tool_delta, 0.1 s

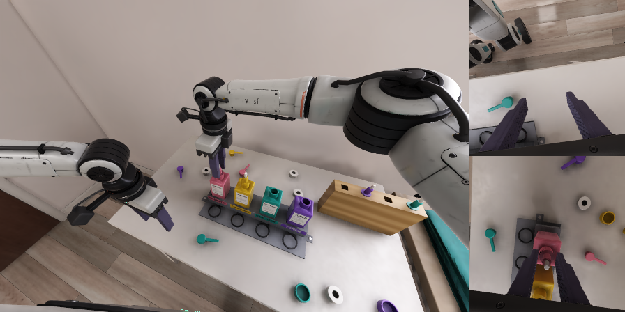R -52 405 342, 0 100 0, 38 0 93, 32. L -225 459 192, 0 100 0, -93 0 37, 72. Base. Camera 587, 0 71 71, 100 0 0

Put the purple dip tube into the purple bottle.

R500500480500500500500 L500500500500500500500 B500500500
